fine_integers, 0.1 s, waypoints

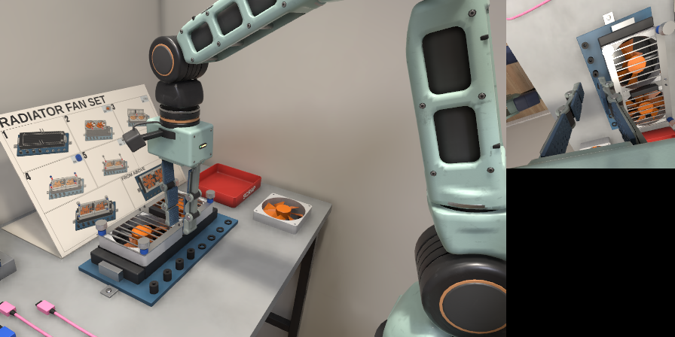R 467 46 137, -2 -1 -100, 100 8 -2, 29. Base. Camera 54 441 505, 51 -75 -42, -80 -59 9
46718,4562,13667,-21227,-23042,248,2946,0,0,0

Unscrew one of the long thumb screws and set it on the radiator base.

50808,9337,12431,-25424,-18443,46,2950,-66,34,5
